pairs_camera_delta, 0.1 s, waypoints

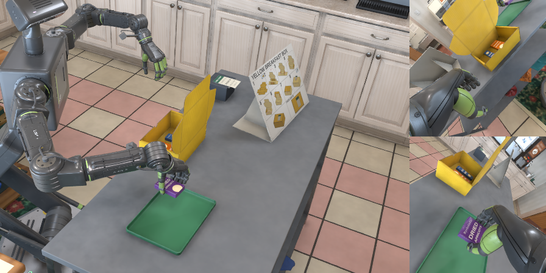R -116 156 1508, -8 81 58, 47 -48 74, 50, tips 15 10 125, 21 76 125, 4 76 125, -12 76 121, -27 74 109. L -228 -266 1985, -9 82 57, -75 -43 49, 52, tips 15 -13 124, 21 -80 126, 4 -80 125, -12 -81 121, -27 -83 110. Base. Camera 1946, 8 -81 -58

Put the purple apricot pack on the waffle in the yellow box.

R: position x=-28 y=-18 z=+12 rotation rx=-0.1 ry=+0.0 rz=+0.4 grip=-14 thumb thumb_x=+1 thumb_y=+14 thumb_z=-1 index index_x=+0 index_y=-9 index_z=-2 middle middle_x=+0 middle_y=-4 middle_z=-1 ring ring_x=+0 ring_y=+0 ring_z=+1 little little_x=+0 little_y=+0 little_z=+0 | L: position x=+0 y=+0 z=+0 rotation rx=+0.0 ry=+0.0 rz=-0.1 grip=+1 thumb thumb_x=+0 thumb_y=+0 thumb_z=+0 index index_x=+0 index_y=+0 index_z=+0 middle middle_x=+0 middle_y=-1 middle_z=+0 ring ring_x=+0 ring_y=+0 ring_z=+0 | base forward=+0 left=+0 turn_left=+0.0
